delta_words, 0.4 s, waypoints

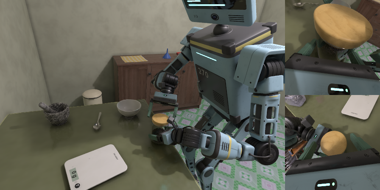R 103 459 677, -24 64 -73, -95 1 32, 110. L 101 553 679, -54 45 71, 80 0 60, 99. Camera 1374, 1 45 89, 100 -3 0

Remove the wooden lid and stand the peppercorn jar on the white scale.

R left 1 down 3 near 2 L right 0 tipaway 0 close 24
